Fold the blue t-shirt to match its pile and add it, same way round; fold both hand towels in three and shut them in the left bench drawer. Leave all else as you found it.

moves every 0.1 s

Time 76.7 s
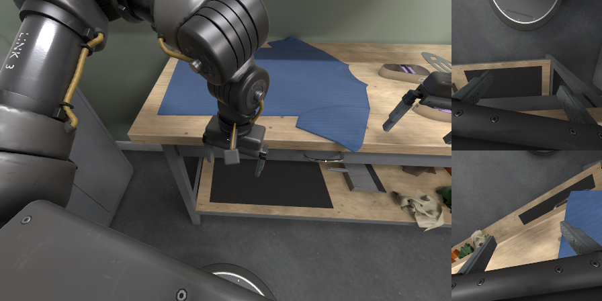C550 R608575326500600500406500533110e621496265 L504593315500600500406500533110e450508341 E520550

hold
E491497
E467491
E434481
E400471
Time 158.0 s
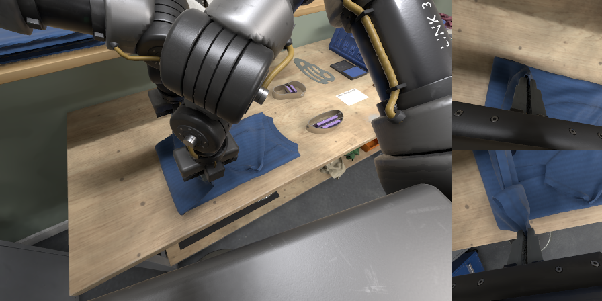C554 R490598302491599511589502546005e533503334 L465598349482594529588503546004e431506300 E483554

R517500509 L518500509500500501500
R509500505 L509499505
L502499501
hold
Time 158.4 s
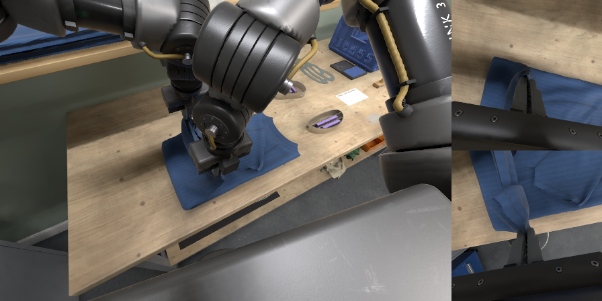C554 R495598304491599511589503546005e539504337 L470598351481594529588504546004e436507301 E483554

hold
hold
R500500500500500501500
hold
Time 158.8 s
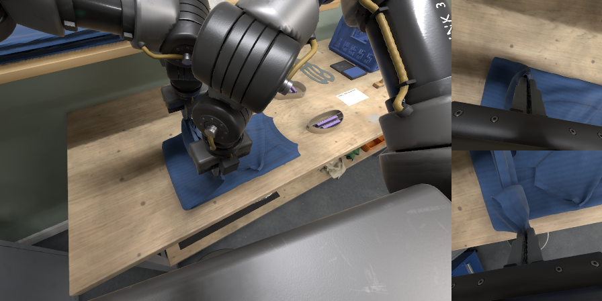C554 R495598304491599511589503546005e540504337 L470597351481594529588504546004e436507301 E483554

hold
hold
hold
L500500500
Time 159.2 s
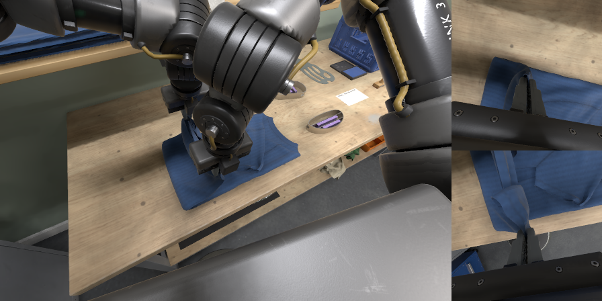C554 R495598304490599511589504546005e540504337 L470598351481594529588504546004e436507301 E483554

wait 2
L499500500 B500500499
R499499500 L498500499 B500500497
R499499500500499500500 L498500499500499500500 B500500495
R499500500 L498500499 B500500493
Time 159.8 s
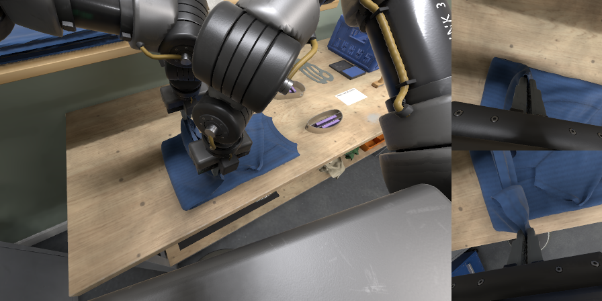C554 R494597304490599511588504547005e540504337 L469598351481594529588504547004e436507301 E483554

R498500499500499500500 L497500499500499500500 B500500492
R497500499500499500500 L495500498500499500500 B500500491
R495500499500498500500 L493499498500499500500 B500500490
R494500499500498500500 L491499498500498500500 B500500488
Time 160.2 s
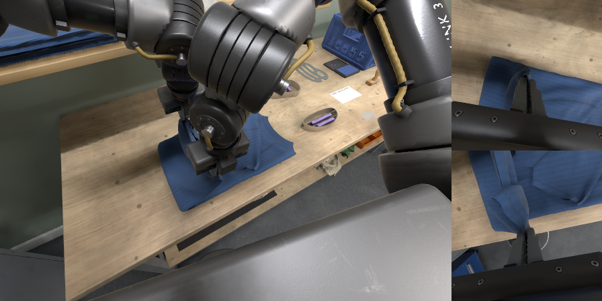C554 R493598304490599510587503548005e539504337 L467598351481594528588503548004e434507301 E483554

R494499499500498500500 L490500497500498500500 B500500487
R494499499500498500500 L490500497500498500500 B500500485
R493500499500497500500 L489500496500497500500 B500500484
R491500499500497501500 L487500496500497500500 B500500483
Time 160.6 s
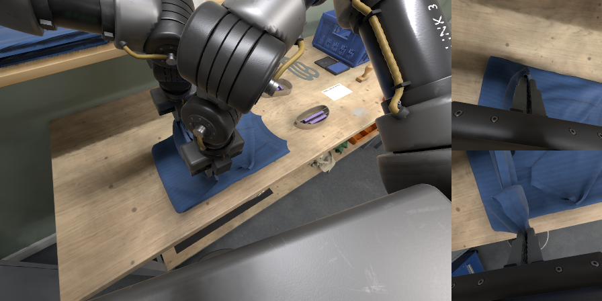C554 R490598304490599510586503551005e536505336 L463598349480594528586503551004e430507301 E483554

R490500498500497501500 L485500495500497500500 B500500482
R490500498500497500500 L485500495500497500500 B500500481
R490500498500496500500 L484499494500496500500 B500500480
R489500498500496500500 L483499494499496500500 B500500479
